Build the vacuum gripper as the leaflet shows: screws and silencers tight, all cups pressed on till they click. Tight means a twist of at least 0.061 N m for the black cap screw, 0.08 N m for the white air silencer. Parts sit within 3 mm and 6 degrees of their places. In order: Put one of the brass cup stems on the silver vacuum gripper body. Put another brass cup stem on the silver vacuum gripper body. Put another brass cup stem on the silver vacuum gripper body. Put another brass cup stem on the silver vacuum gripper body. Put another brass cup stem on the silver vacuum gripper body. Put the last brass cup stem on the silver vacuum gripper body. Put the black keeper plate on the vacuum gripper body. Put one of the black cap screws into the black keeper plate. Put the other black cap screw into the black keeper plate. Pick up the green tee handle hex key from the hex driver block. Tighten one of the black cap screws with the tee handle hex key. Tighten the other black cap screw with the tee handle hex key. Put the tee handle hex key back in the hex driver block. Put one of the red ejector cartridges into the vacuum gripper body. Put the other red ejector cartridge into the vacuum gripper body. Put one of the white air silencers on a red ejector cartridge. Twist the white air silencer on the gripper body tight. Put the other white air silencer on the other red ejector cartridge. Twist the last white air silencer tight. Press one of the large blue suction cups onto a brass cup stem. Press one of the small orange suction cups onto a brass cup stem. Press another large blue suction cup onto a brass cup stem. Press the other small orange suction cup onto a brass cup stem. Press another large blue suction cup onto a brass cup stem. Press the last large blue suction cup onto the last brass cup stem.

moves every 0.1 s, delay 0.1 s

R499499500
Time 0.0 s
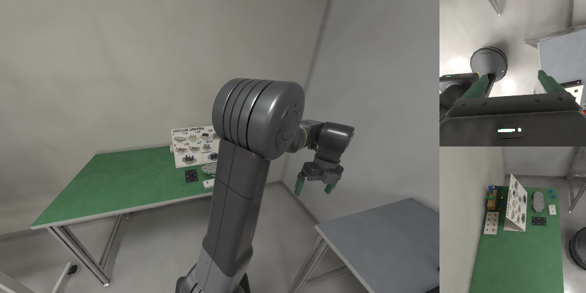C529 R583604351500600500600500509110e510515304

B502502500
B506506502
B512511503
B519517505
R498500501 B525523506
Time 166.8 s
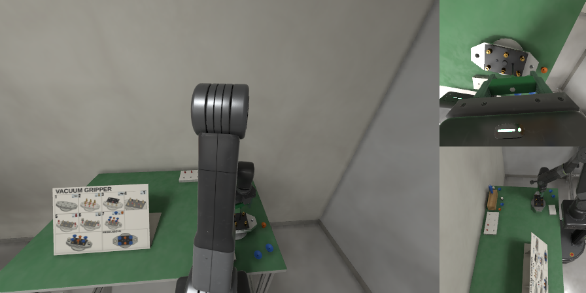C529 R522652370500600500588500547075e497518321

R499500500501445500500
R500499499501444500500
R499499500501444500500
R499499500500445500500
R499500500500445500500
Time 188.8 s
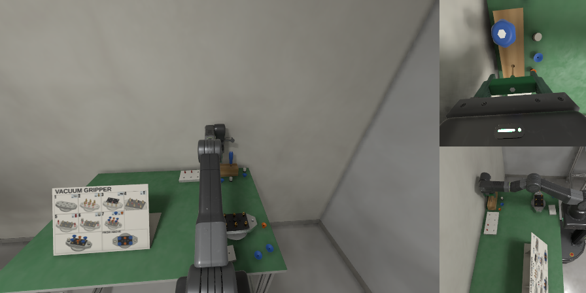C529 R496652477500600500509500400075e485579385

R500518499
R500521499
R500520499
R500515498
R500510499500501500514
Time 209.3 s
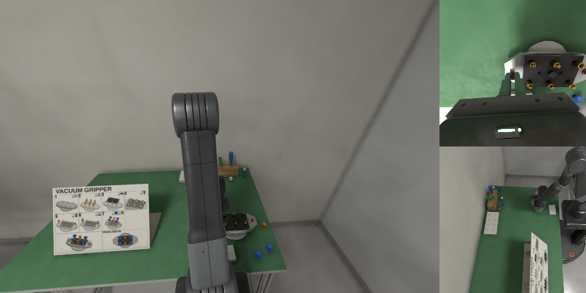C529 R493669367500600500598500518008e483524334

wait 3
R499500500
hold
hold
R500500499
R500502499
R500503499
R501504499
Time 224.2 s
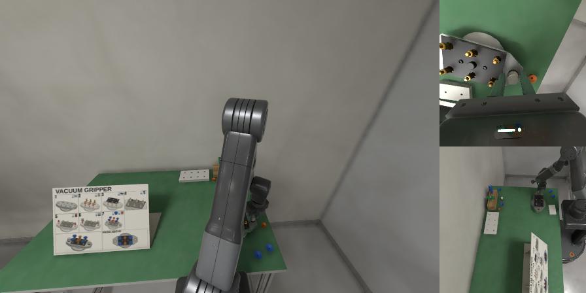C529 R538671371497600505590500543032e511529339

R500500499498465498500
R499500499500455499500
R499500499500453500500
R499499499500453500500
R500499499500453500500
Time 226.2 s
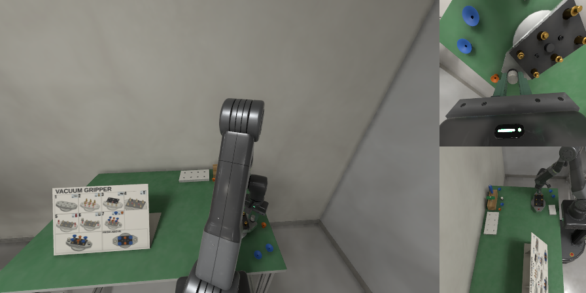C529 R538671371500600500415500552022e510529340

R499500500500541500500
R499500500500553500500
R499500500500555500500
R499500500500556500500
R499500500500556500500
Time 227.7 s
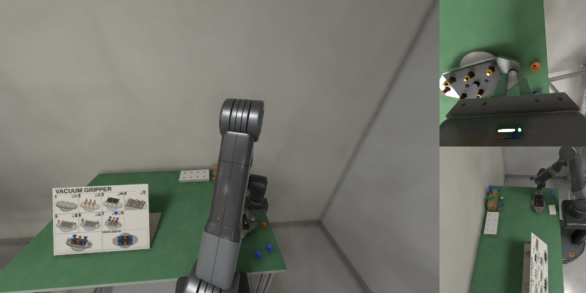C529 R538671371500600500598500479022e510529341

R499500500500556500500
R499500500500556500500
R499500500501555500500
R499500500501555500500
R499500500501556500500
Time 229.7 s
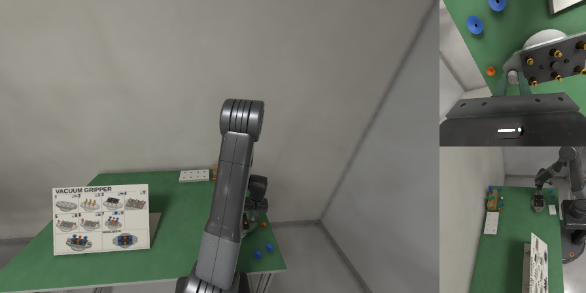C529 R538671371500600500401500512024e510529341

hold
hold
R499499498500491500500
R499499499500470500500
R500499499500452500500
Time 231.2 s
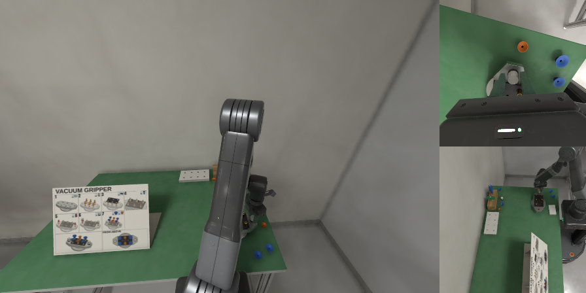C529 R538671371500600500548500412032e510529341

R499500499500445500500
R499499499500445500500
R500499499500445500500
R500499499500444500500
R499500499500444499500
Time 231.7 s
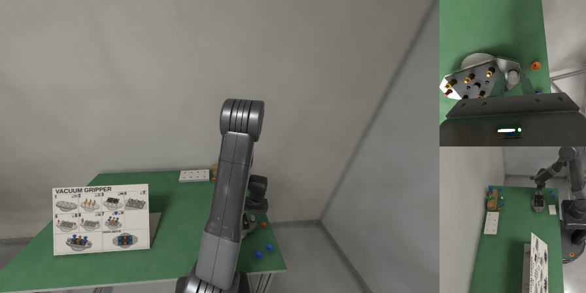C529 R538671371500600500600500496032e511529341

R499500500500445499500
R499499500500445500500
R500499499500444500500
R500499499500444500500
R499500499500445500500
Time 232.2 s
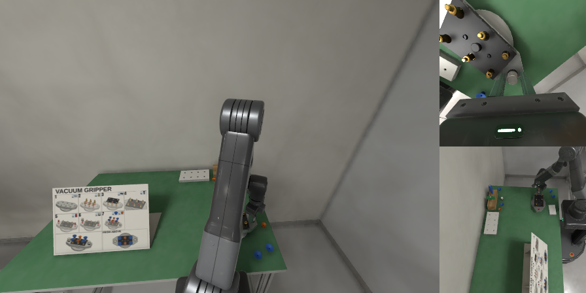C529 R538671371500600500544500590032e510529341

R499500499500445500500
R500499499500445499500
R500499499500444499500
R499499499500444500500
R499500499500445500500
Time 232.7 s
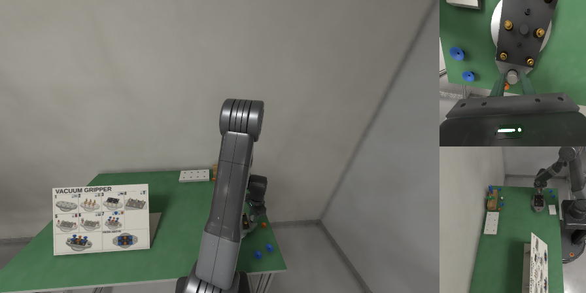C529 R538671371500600500453500589032e510529341

R500500499500454500500
R500499499500474500500
R499499500
hold
R499500499500500500486
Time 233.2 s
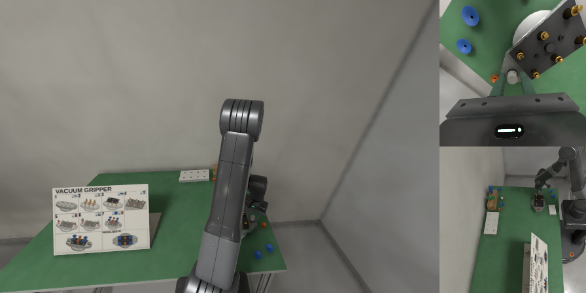C529 R538671371500600500415500552032e510529341

hold
R500499499
hold
hold
hold
R499499500500509500500
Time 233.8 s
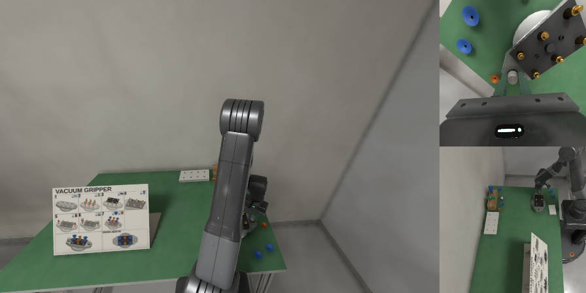C529 R538671371500600500415500552022e510529341

R499499500500530500500
R499499500501548500500
R499499500501555500500
R499499500500556500500
R499499500500556500500
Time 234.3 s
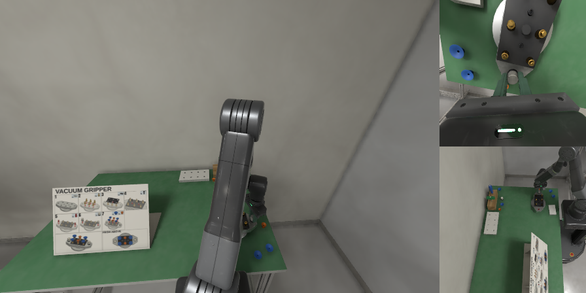C529 R538671371500600500469500595022e510529341

R499499500501556500500
R499499500501555500500
R499499500500555500500
R499499500500556500500
R499499500501556500500
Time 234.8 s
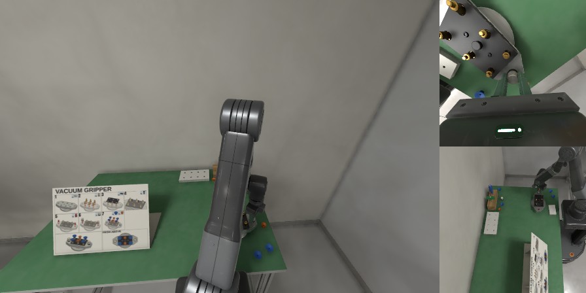C529 R538671371500600500567500574022e510529341

R499499500501555500500
R499499500500555500500
R499499500500556500500
R499499500501556500500
R499499500501555500500
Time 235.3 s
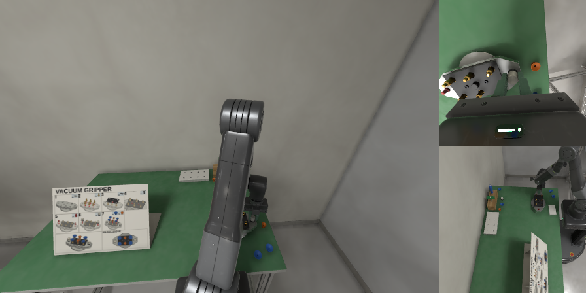C529 R538671371500600500598500479022e510529341

R499499500501555500500
R499499500500556500500
R499499500500556500500
R499499500501555500500
R499499500501555500500
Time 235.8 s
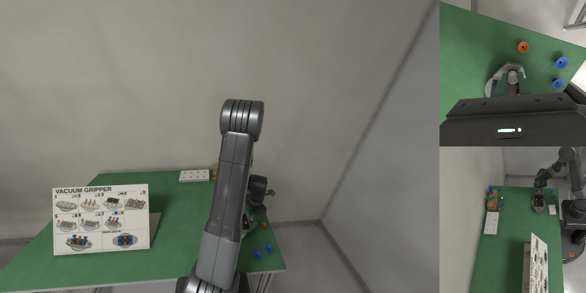C529 R538671371500600500531500405022e510529341

R499499500501556500500
R499499500501556500500
R499499500501555500500
R499499500501555500500
R499499500500556500500
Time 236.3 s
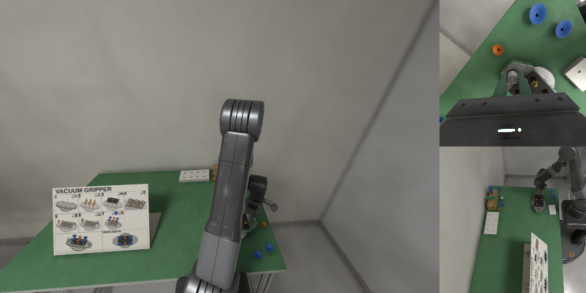C529 R538671371500600500434500425022e510529341

R499499500500556500500
R499499500501555500500
R499499500501547500500
R499499500500526500500
hold
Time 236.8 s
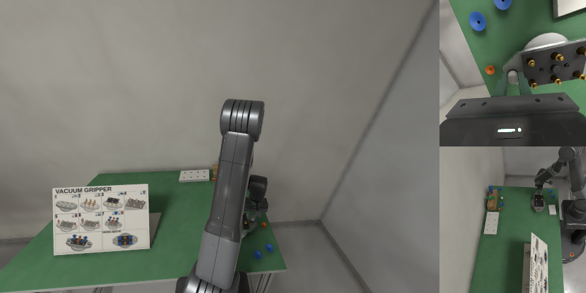C529 R538671371500600500400500509022e511529341

hold
R499499500501500499510
hold
R499499500500499500500
hold
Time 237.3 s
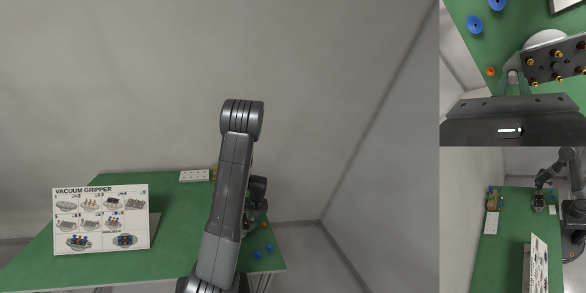C529 R538671371500600500401500511032e510529341

R499500499500498500500
R499500498500481500500
R500499499500459500500
R500499499500448500500
R500499499500445500500
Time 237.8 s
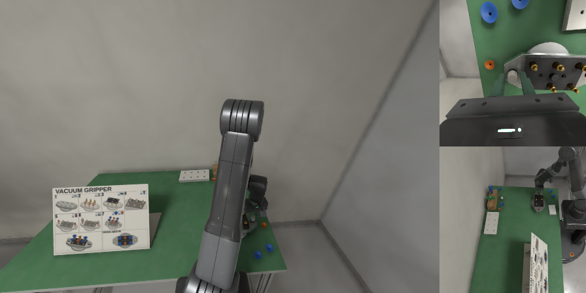C529 R538671371500600500404500471032e511529341

R499500499500444500500
R499500499500444500500
R499499499500445500500
R500499499500445500500
R500499499500445500500
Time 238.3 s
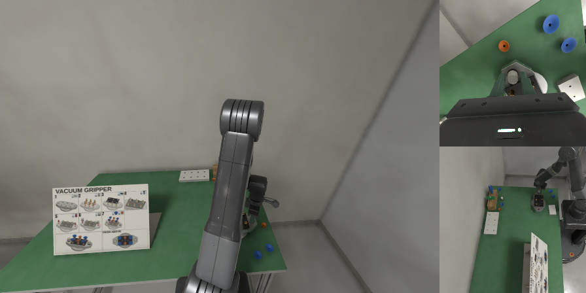C529 R538671371500600500476500403032e510529341

R499500499500444500500
R499500500500444500500
R499499500500445500500
R500499499500445500500
R500499499500445500500
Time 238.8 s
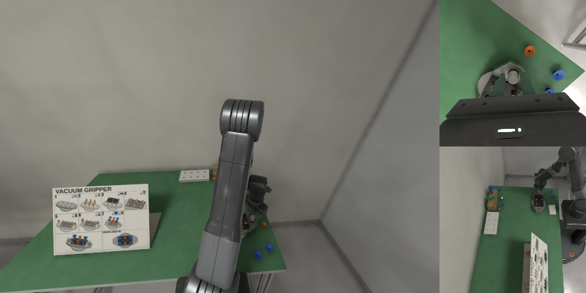C529 R538671371500600500572500431032e510529341

R500500499500444500500
R499500499500444500500
R499499499500445499500
R499499499500445499500
R499499499500444500500
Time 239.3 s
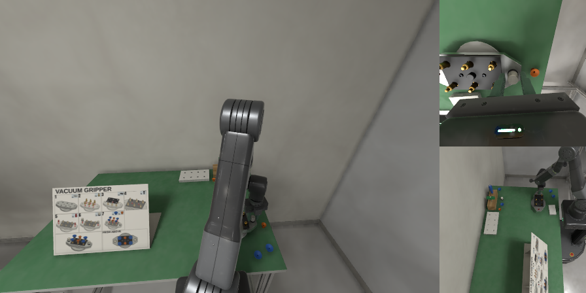C529 R538671371500600500596500527032e510529341

R500500499500444500500
R500500499500445500500
R499499499500445500500
R499499500500445500500
R500499500500445499500
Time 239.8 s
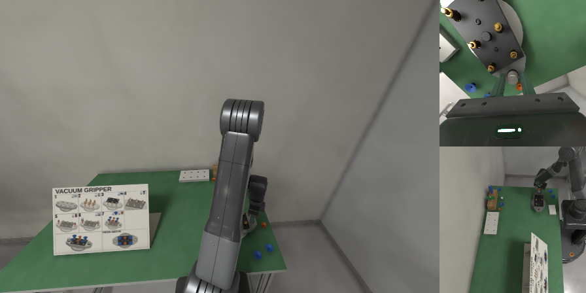C529 R538671371500600500525500597032e511529341

R500500499500444499500
R499500499500444500500
R499499499500445500500
R500499499500446500500
R500499499500463500500
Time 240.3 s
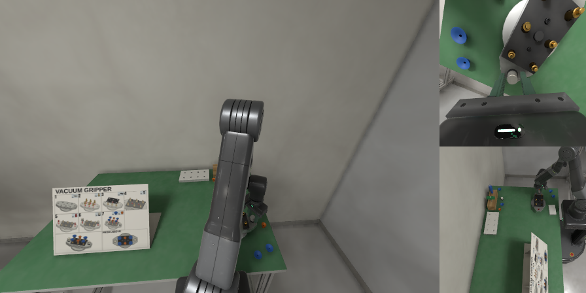C529 R538671371500600500429500570032e510529341

R499500499500485500500
hold
R499499499500500500486
R500499500
hold
hold
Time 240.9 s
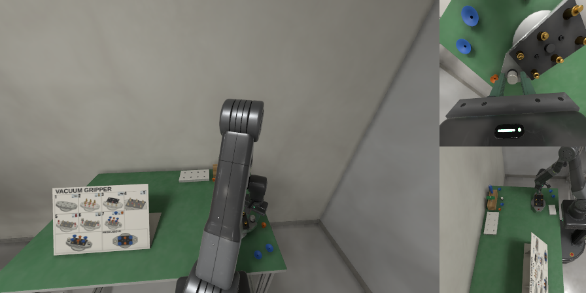C529 R538671371500600500415500552032e510529341

hold
hold
R499499499500502500500
R499499499501519500500
R499499499501541500500
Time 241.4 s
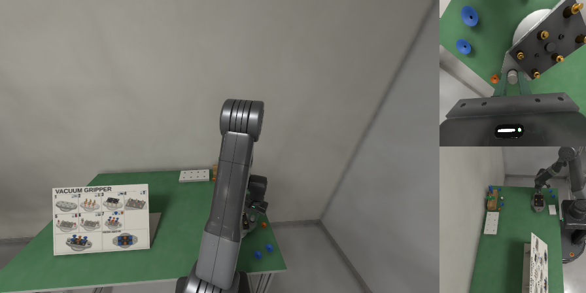C529 R538671371500600500417500556023e510529341

R499499499500552500500
R499499499500555500500
R499499499500556500500
R499500499500556500500
R499500499501555500500
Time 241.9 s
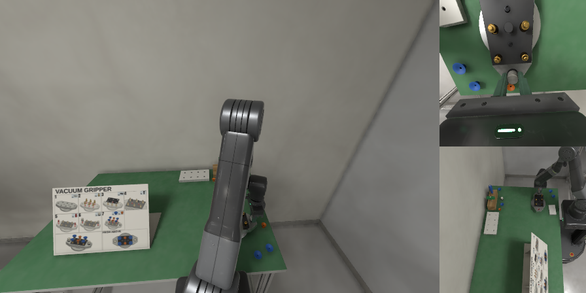C529 R538671371501600500501500600023e510529341

R499500499501555500500
R499499500500555500500
R499499500500556501500
R499499500501556500500
R499499500501555500500
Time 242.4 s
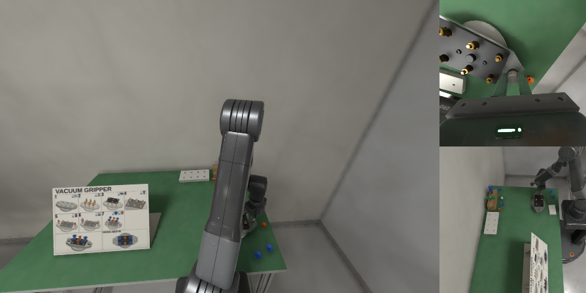C529 R538671371500600500587500550023e511529341

R499499500501555500500
R499499500501556500500
R499499500501556500500
R499499500500555500500
R499499500500555500500
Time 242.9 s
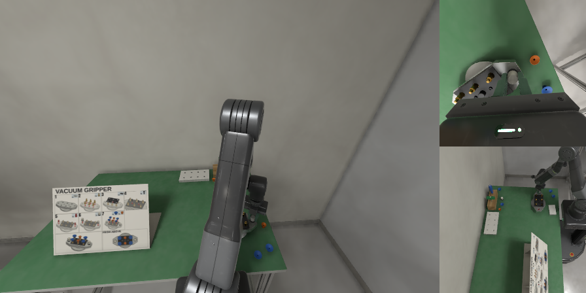C529 R538672371500600500587500450023e510529341

R499499500501556500500
R499499500501556500500
R500499500501555500500
R500499499501555500500
R500499499501556500500
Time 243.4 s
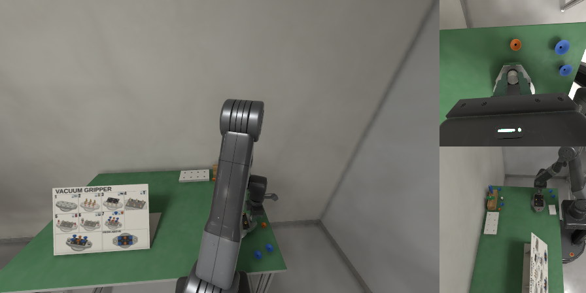C529 R538672371500600500491500400023e511530341

R500500499500556500500
R499500499500555500500
R499500499501555500500
R499500499501556500500
R499500499500556500500
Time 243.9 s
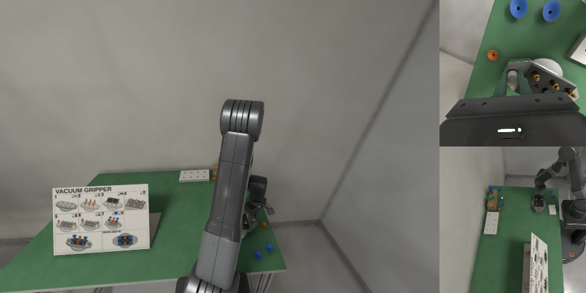C529 R538672371500600500414500449023e511530341

R499499499500554500500
R499499499500536500500
R499499499500515500500
hold
hold
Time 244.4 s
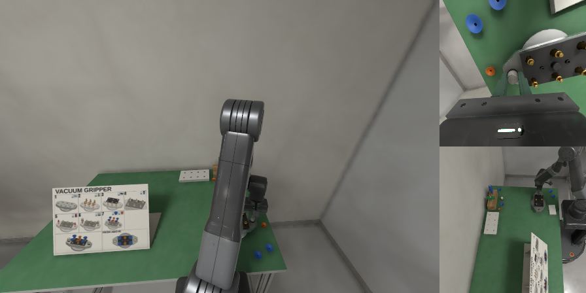C529 R538672371500600500401500511023e511530341

R499499499500499500510
hold
hold
hold
R500500499500499500500
R500500499500482500500
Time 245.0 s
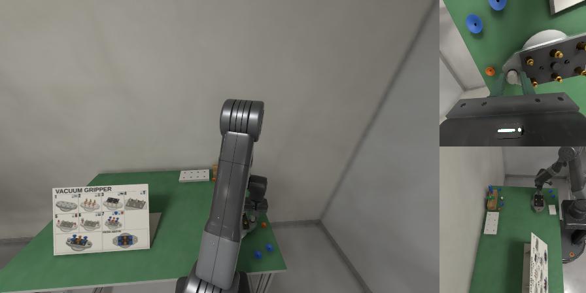C529 R538672371500600500401500510033e511529341

R499499499500460500500
R499499499500447500500
R499499499500445500500
R500500500500445500500
R500500500500445500500
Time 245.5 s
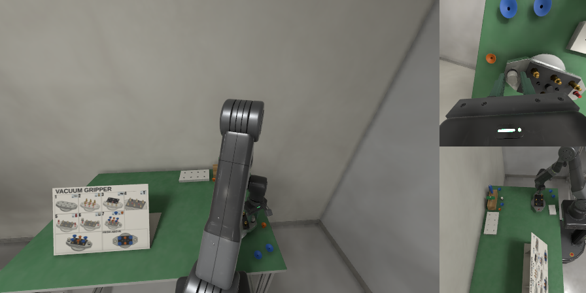C529 R538672371500600500418500443033e511529341

R500499499500444500500
R499499499500444500500
R499499499500445500500
R499500499500445500500
R500500499500445500500
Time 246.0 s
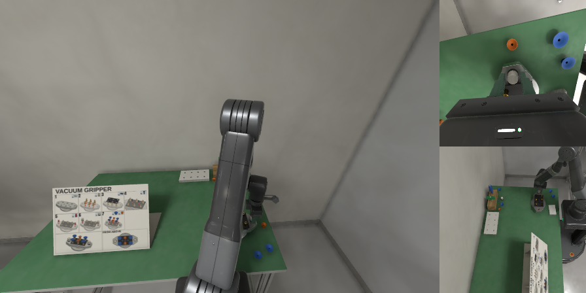C529 R538672371500600500507500400033e511530341

R500500499500445500500
R499499499500445500500
R499499499500444500500
R499499499500444500500
R500499499500446499500
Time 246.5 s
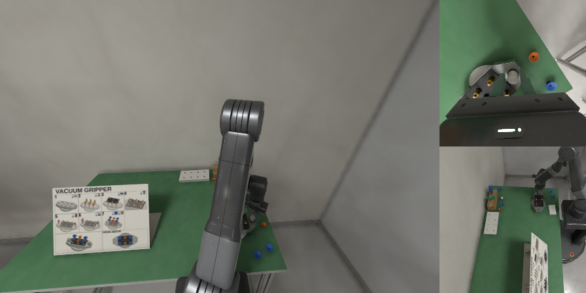C529 R538672371500600500590500456033e511530341

R500499500500464499500
R499500500500486500500
R499500499500497500500
R500499499500500500468
hold
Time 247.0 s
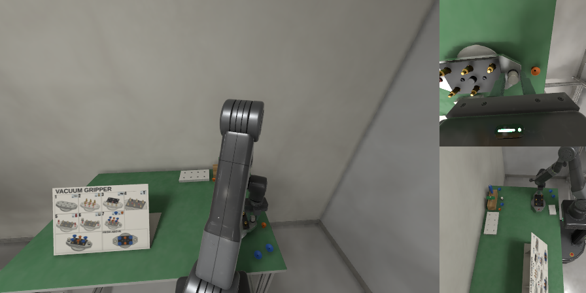C529 R538672371500600500600500508033e511530341

hold
R499500499
R499500499500501500500
R499500499500518500500
R499500499500541500500
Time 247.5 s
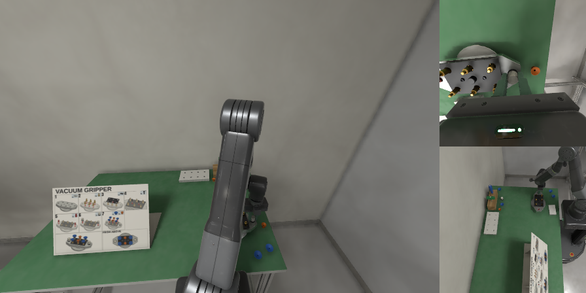C529 R538672371500600500600500507022e511530341

R499500499500553500500
R499500499501555500500
R499500499501555500500
R499500499500555500500
R499500499500555500500
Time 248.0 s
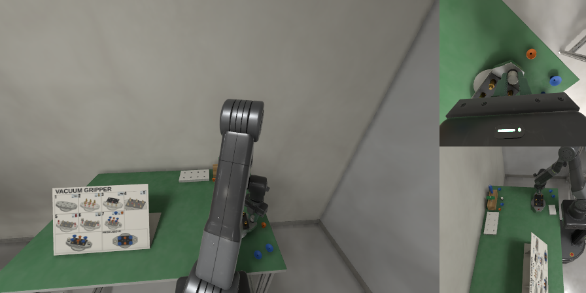C529 R538672371501600500567500426022e510529341

R499500499501556500500
R499500499501556500500
R499500499500556500500
R499499499500556500500
R500499499501557500500
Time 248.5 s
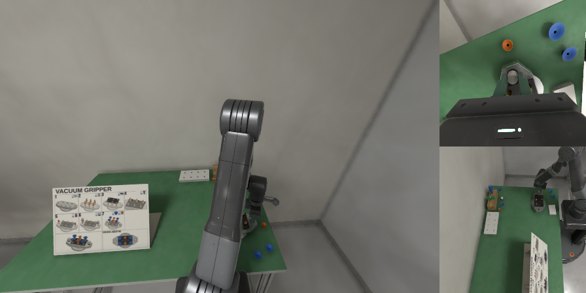C529 R538672371500600500471500404023e511530342

R500499499501557500500
R499499499500556500500
R499500499500556500500
R499500499501555500500
R499500499501538500500
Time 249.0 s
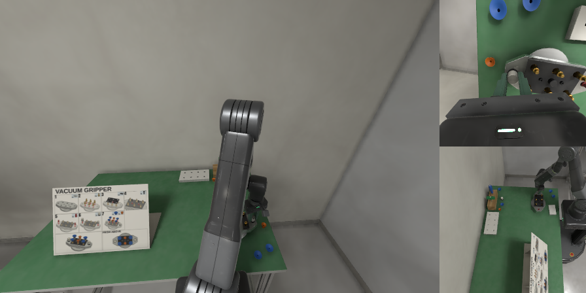C529 R538672371500600500403500477023e510530341

R499499499500516500500
hold
hold
hold
R499499499500500500512
hold
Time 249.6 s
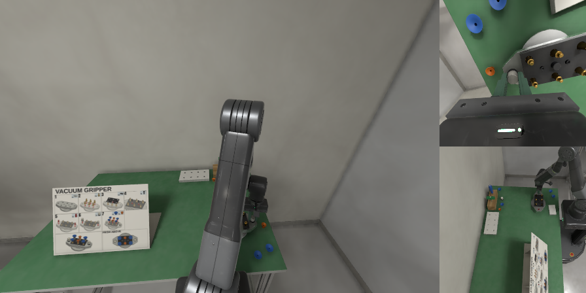C529 R538672371500600500401500510022e511530341

hold
hold
hold
R500494499
R500487500
R498481503500495500500
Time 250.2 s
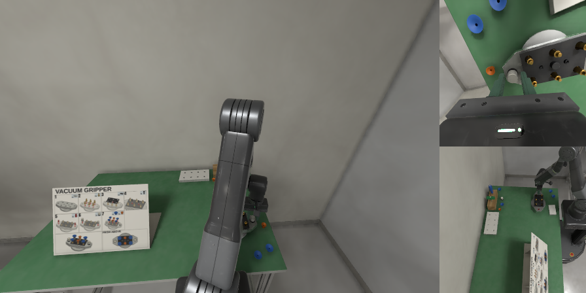C529 R538670371500600500401500510034e510529340

R496478508500487500506
R494483520500474500500
R491491535500461500500
R488499545500454500500
R487502549500450500500
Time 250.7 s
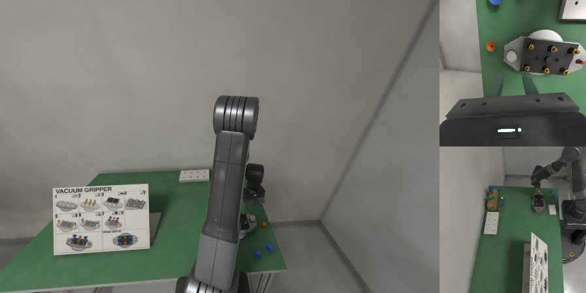C529 R535662383500600500406500465040e506527338

R487504549500449500500
R487505548500449500500
R487505548500449500500
R487505549501448500500
R487505549501448500500
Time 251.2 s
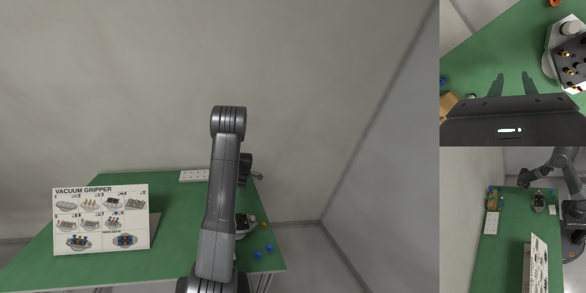C529 R528665410501600500475500403040e503536352

R487505548500449500500
R487505548500449500500
R487505549500449500500
R487506549500448500500
R487507548501449501500
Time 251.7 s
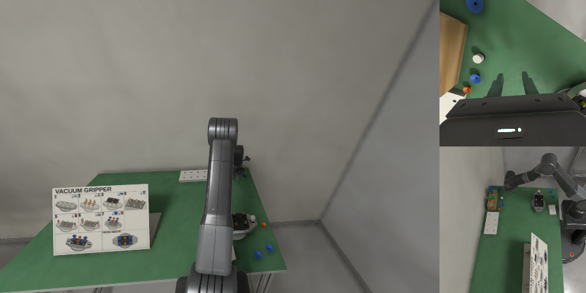C529 R521668437501600499566499425040e499549367

R488508544501453501500
R490509538500458500500
R493509527500470500500
R496509515501483500500
R498506505501493500500
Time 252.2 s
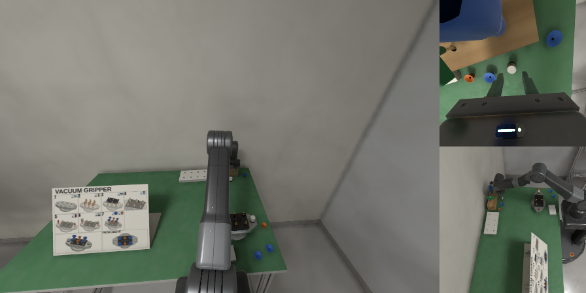C529 R516673456500600499599500488040e496566379

R499502501501498500500
hold
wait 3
R500498499
hold
R500498499
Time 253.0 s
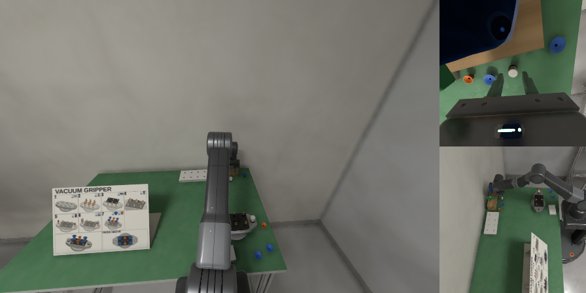C529 R516674457500600500600500492040e496568380

hold
hold
R500503499
R500508498
R500514498
R500517499
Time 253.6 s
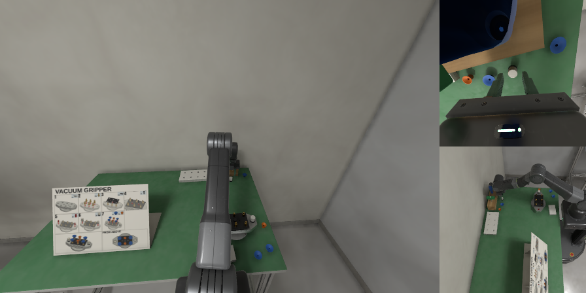C529 R516676457500600500600500492040e496569380

R500515499
R500510499500500500460
R500504499
hold
hold
